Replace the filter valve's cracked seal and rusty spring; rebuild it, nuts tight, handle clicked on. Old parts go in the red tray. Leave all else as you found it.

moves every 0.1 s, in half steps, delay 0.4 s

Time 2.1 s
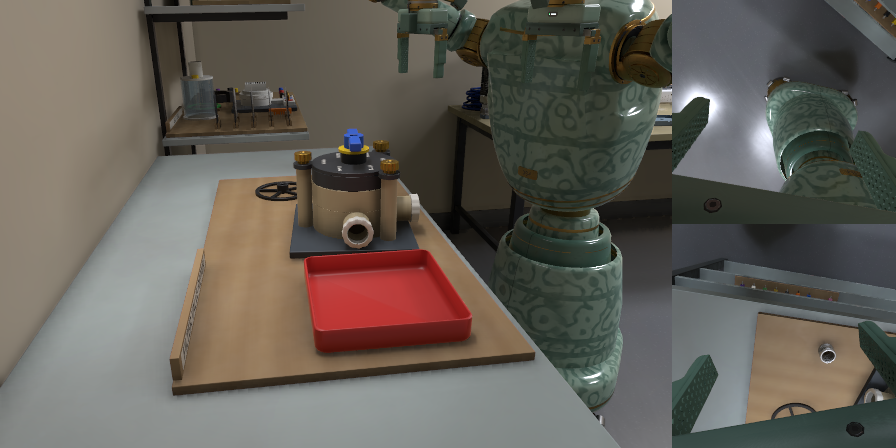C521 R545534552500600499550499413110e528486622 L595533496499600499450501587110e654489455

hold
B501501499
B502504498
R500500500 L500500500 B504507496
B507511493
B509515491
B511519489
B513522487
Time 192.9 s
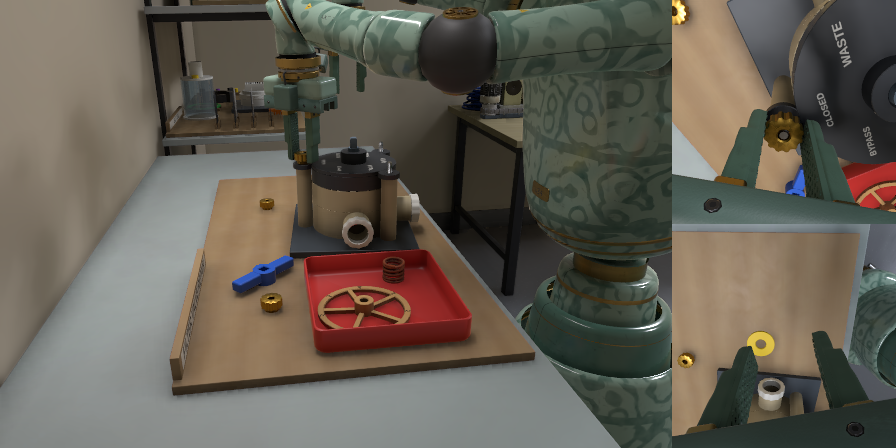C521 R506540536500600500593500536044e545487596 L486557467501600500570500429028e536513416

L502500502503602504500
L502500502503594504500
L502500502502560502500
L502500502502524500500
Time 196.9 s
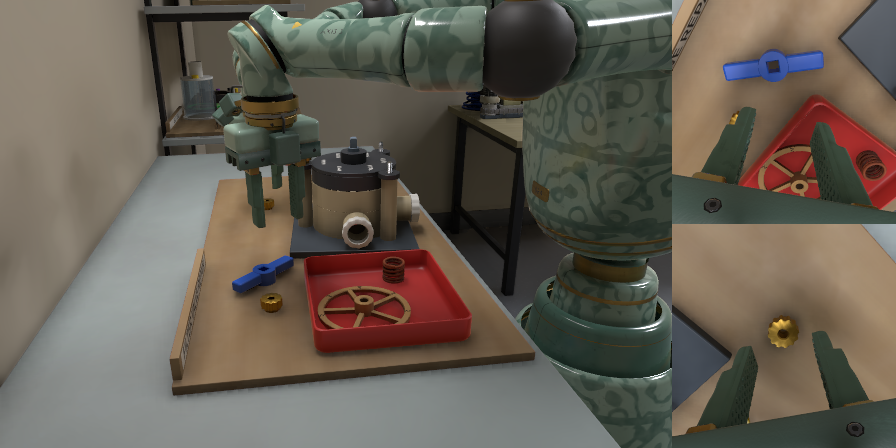C521 R465578500500600500413500549044e520505543 L480567416500600500576499566044e545510385

L498520474500454500500
L500510486500476500500
hold
hold
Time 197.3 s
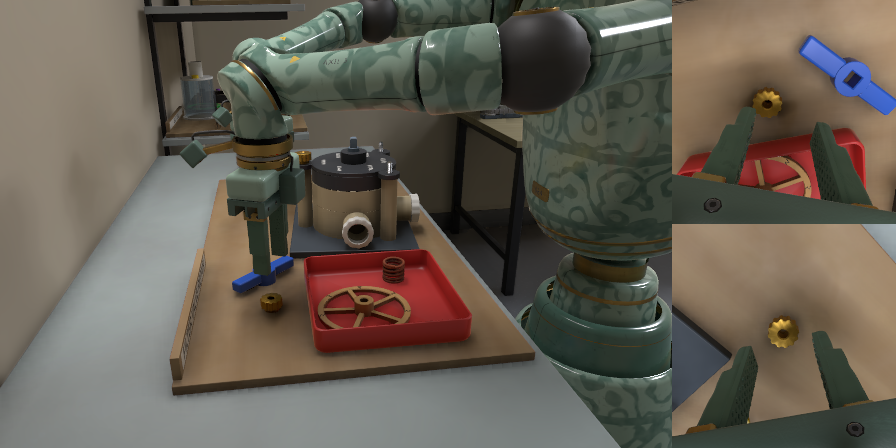C521 R465578500500600500413500549044e520505543 L478575406500600500524500597044e546512382

hold
hold
R502510500
R502522500
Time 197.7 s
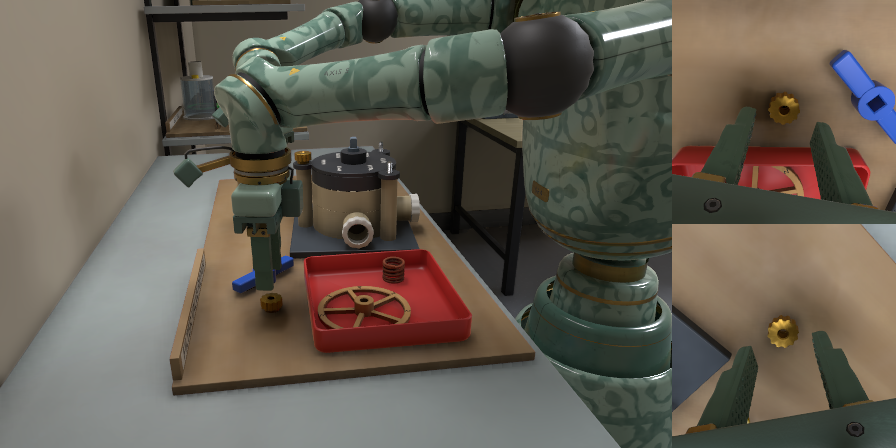C521 R465578500500600500413500549044e520505543 L478577403500600500509500600044e547513381

R502534500
R502540500
R500536500
R500524502
R502512500
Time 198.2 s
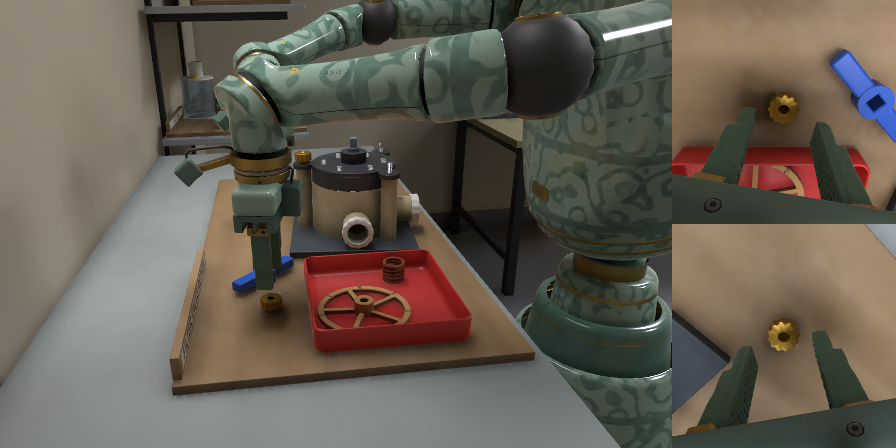C521 R466581500500600500413500549044e520508542 L478577403500600500509500600044e547513381

hold
hold
R500498500500500500460
R500498502500500500460
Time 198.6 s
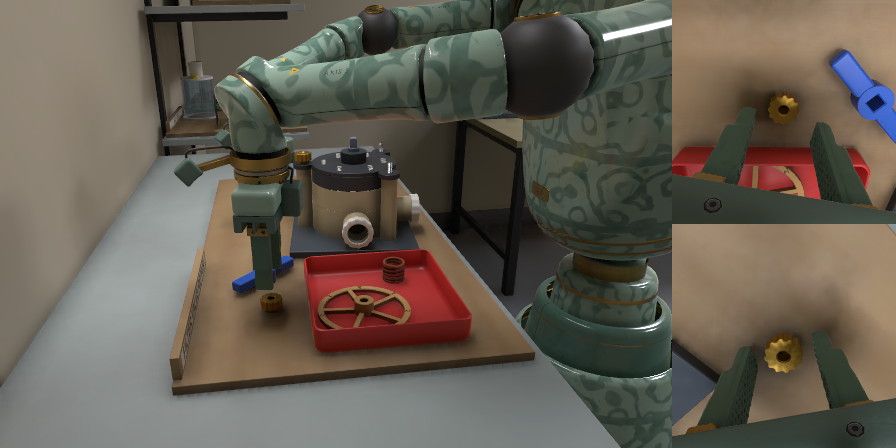C521 R466588500500600500413500549044e521511541 L478577403500600500509500600044e547513381

R502498502500500500470
hold
R500498500
hold
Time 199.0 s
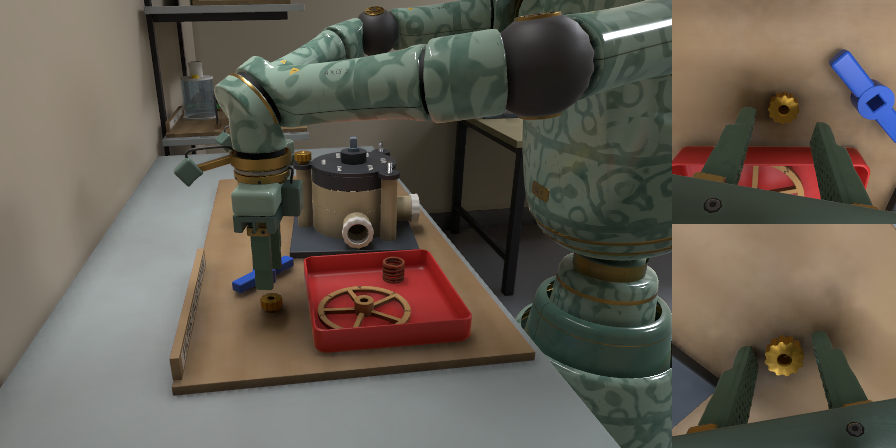C521 R465588500500600500413500549030e521512541 L478577403500600500509500600044e547513381

hold
R502484500
R502468500
R506442499500494500500
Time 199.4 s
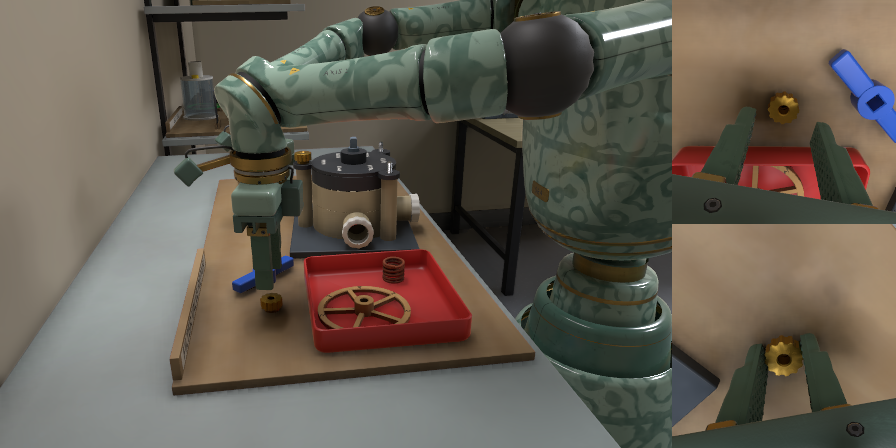C521 R465588500500600500413500549027e521512541 L478577403500600500509500600044e547513381

R514420498500482500500
R528408496500460500500
R543408492500438498500
R551408489500426498500
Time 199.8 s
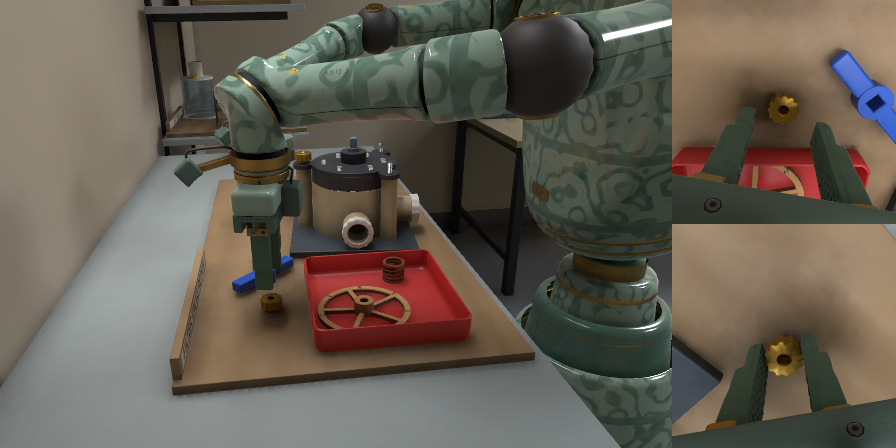C521 R465585500500600500413500549027e520510542 L478577403500600500509500600044e547513381

R553412486500422498500
R557420486502416498500
R561434485502412498500
R561458487500410498500
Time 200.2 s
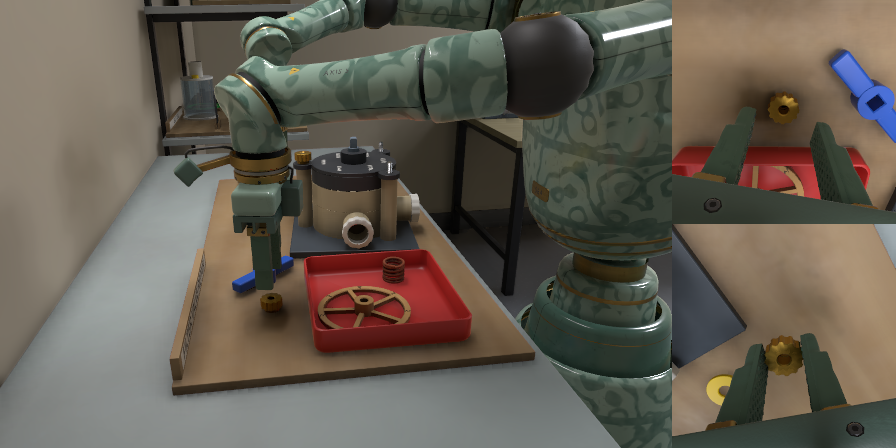C521 R471567498499600500403499522027e521497548 L478577403500600500509500600044e547513381

R562482485500410498500
R562492485500410498500
R561494485500410498500
R561496485500410498500
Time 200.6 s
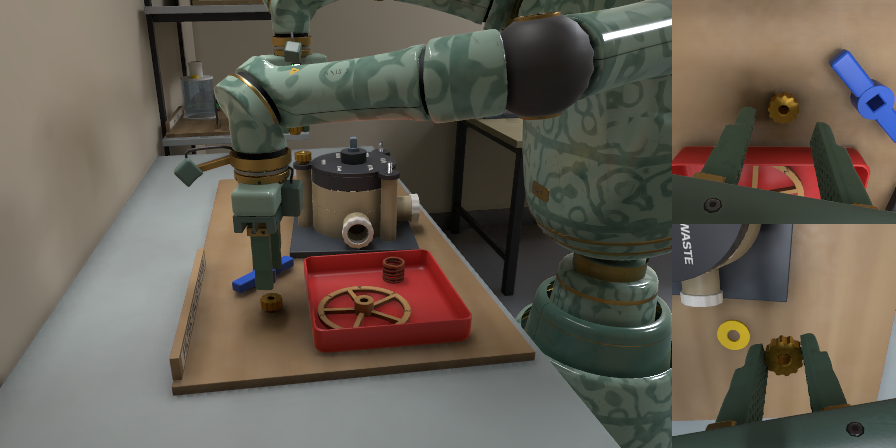C521 R483550495499600500408499461027e524484553 L478577403500600500509500600044e547513381

R561498485500410498500
R561496485500410500500
R561496485500410500500
R561496485502412498500
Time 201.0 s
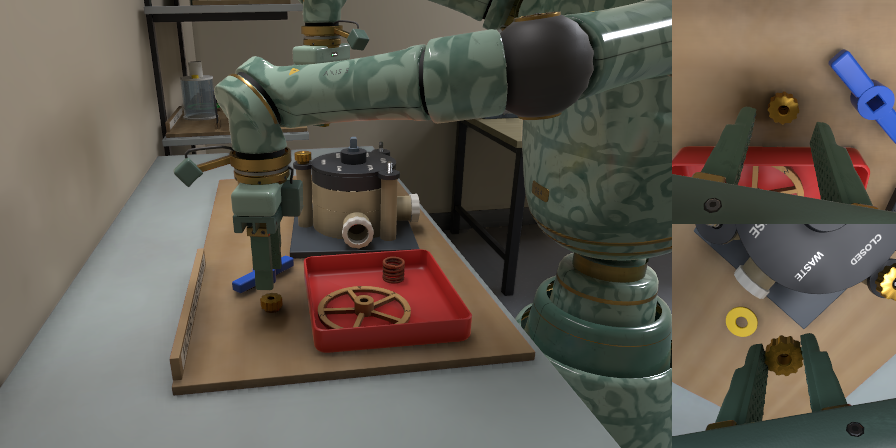C521 R497547491500600500461500408027e526479557 L478577403500600500509500600044e547513381

R557496486502416498500
R545496490500434498500
R529498494500458498500
R516498498500480500500
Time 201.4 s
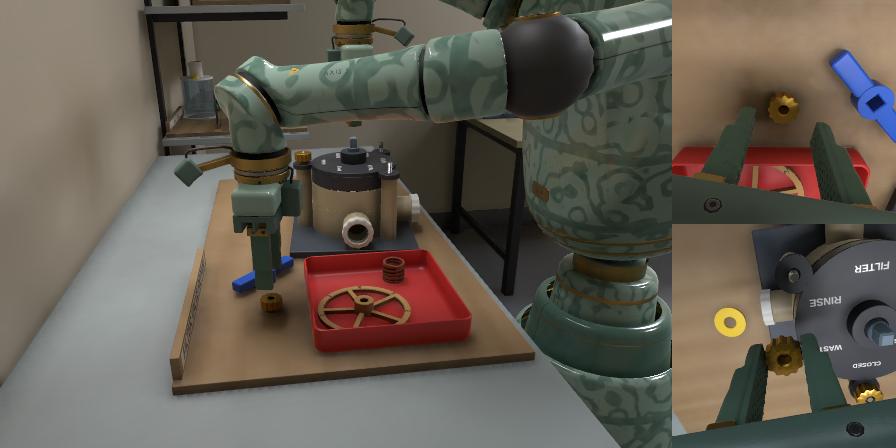C521 R511547488500600500528500404027e527477556 L478577403500600500509500600044e547513381

hold
hold
hold
R500508500
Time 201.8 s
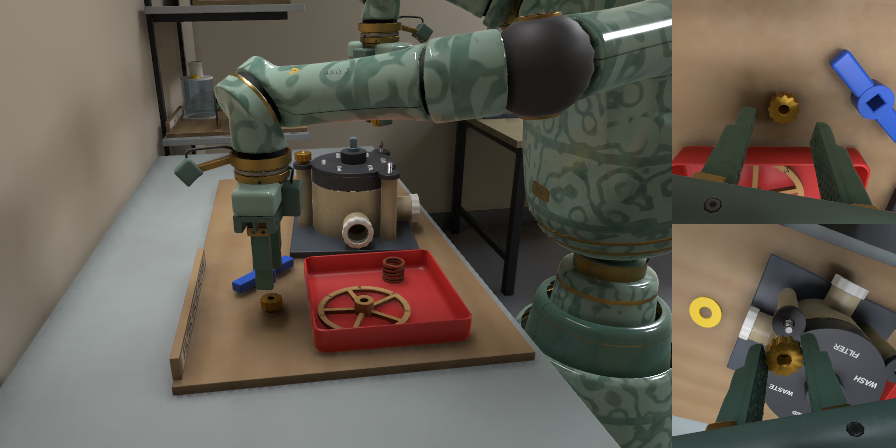C521 R518546486500600500564500423027e527475555 L478577403500600500509500600044e547513381

R500518498
R500528498
R500532498
R502530500498498500500
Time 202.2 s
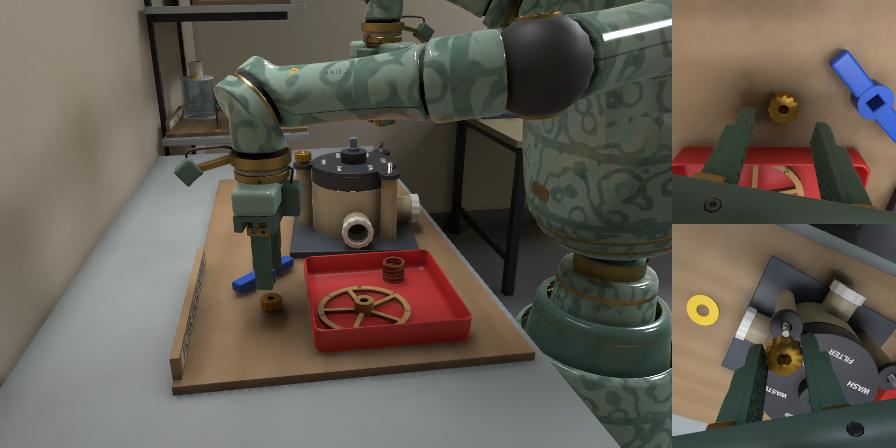C521 R519547486500600500566500425027e527476555 L478577403500600500509500600044e547513381

R502524502
R502518500500500500500
R500516500500508500500
R500510500500546500500
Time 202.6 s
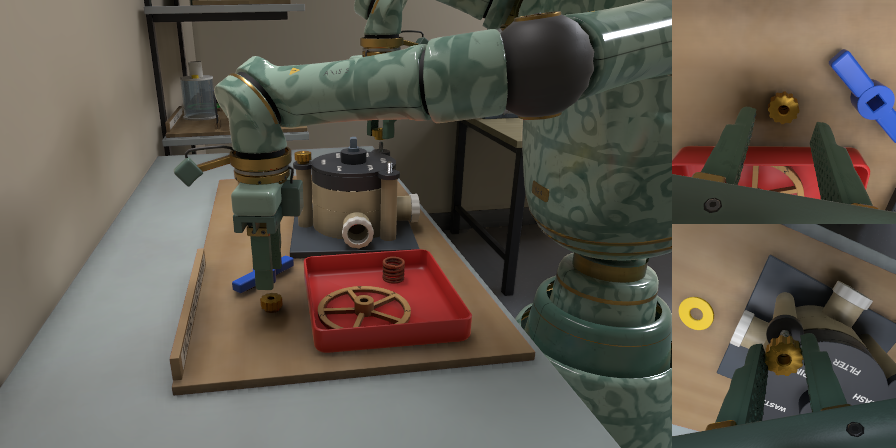C521 R519554485500600500566500425027e526479554 L478577403500600500509500600044e547513381

R500504500500586502500
R500504500500606502500
R500504500500610502500
R500504500500610502500
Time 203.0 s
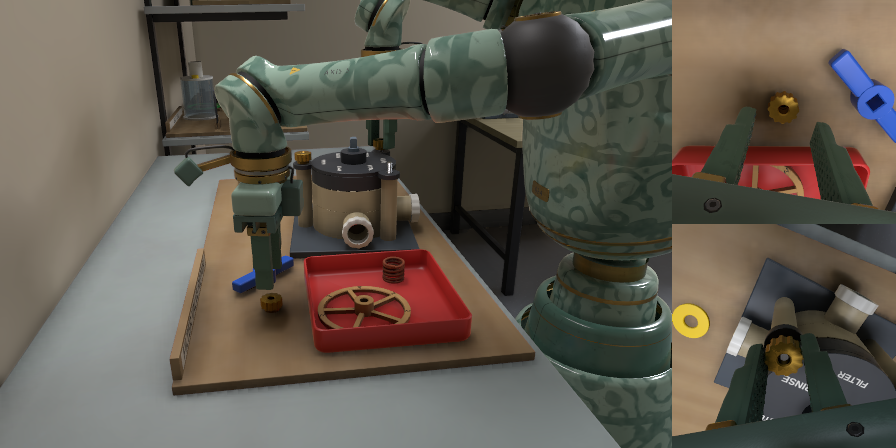C521 R519556485500600500561500421027e525481554 L478577403500600500509500600044e547513381

R500504500500610502500
R500504500500610500500
R500504502500610500500
R500504502500610502500
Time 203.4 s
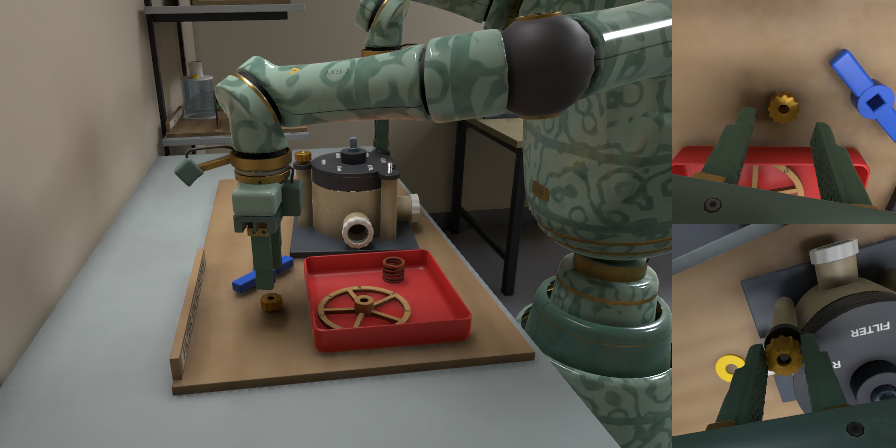C521 R519556485500600500478500402027e524484555 L478577403500600500509500600044e547513381

R500504502500610500500
R500502502500610500500
R500502502502610500500
R500502502502610500500
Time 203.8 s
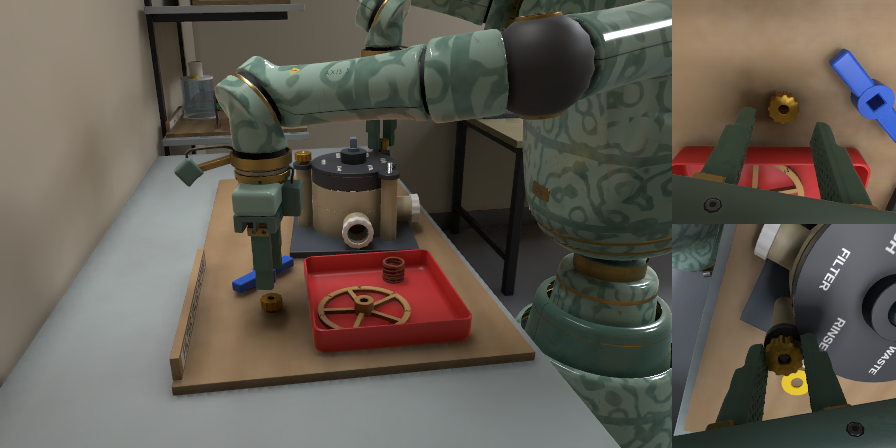C521 R519557485500600500414500450027e524487556 L478577403500600500509500600044e547513381

R500502502500610502500
R500502502500610502500
R500502502502610500500
R502502502502610500500
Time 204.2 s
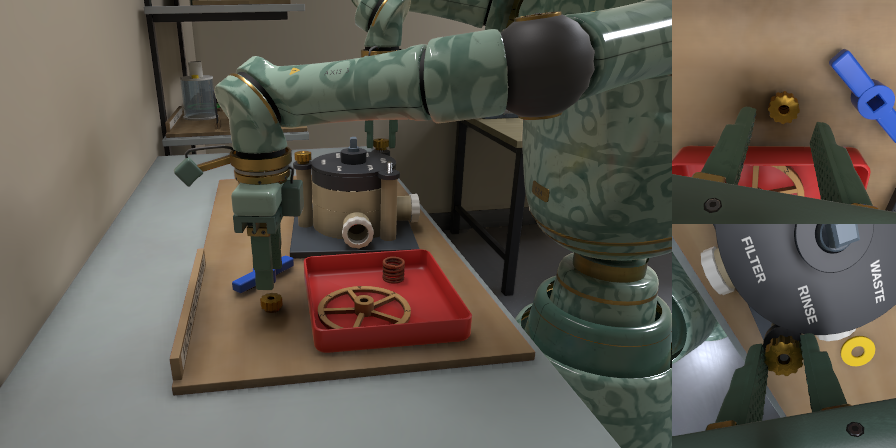C521 R519557485500600500402500519027e523490556 L478577403500600500509500600044e547513381

R502502502500610502500
R502502502500610500500
R502502502502610500500
R502502502502610500500
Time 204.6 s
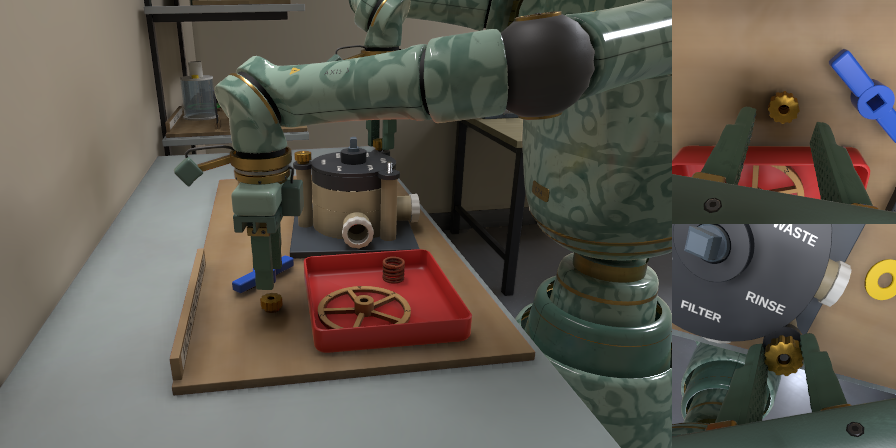C521 R519557485500600500456500590027e522495557 L478577403500600500509500600044e547513381

R502502502500610500500
R502502502500610500500
R502502502500610500500
R502500502500610500500
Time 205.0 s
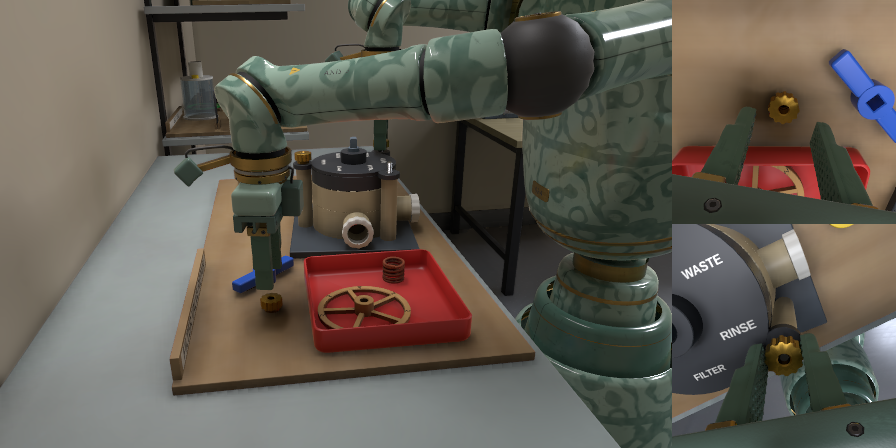C521 R519557486500600500536500593027e522500557 L478577403500600500509500600044e547513381

R502500500500610500500
R502500500500610500500
R502500500500602500500
R502500500500564500500
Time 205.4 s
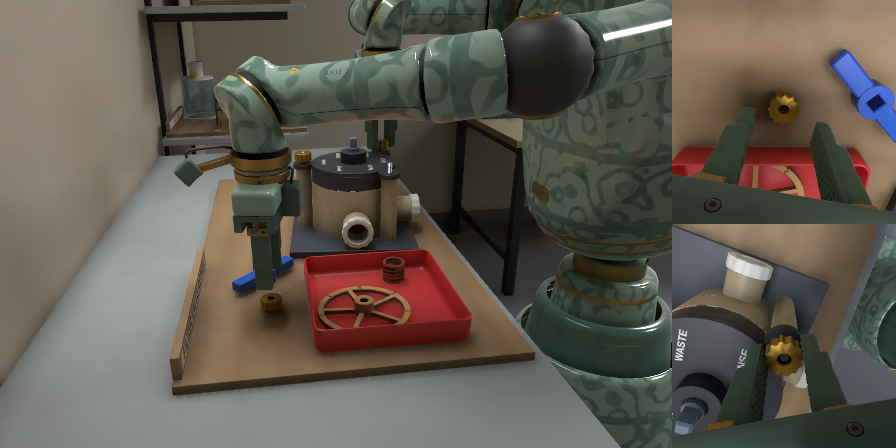C521 R519557486500600500588500547027e522504558 L478577403500600500509500600044e547513381

R502500500500524500500
hold
hold
R502500502500498500511
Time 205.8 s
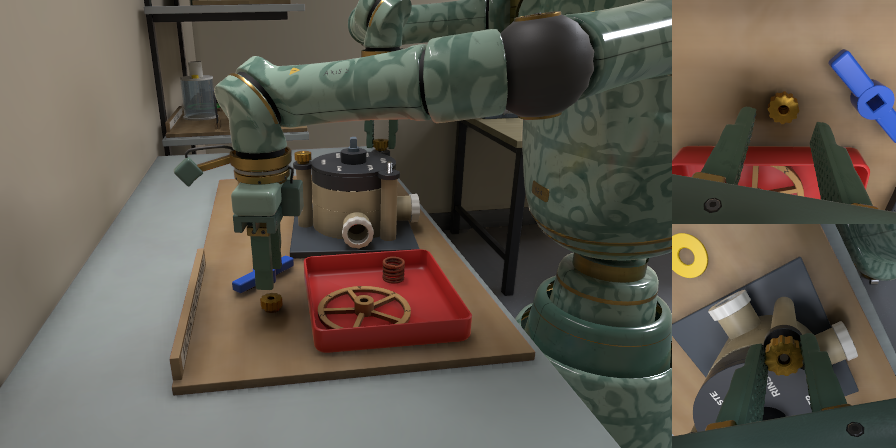C521 R519557486500600500596500473027e522510557 L478577403500600500509500600044e547513381

hold
R500500500
hold
R502498500500492500500
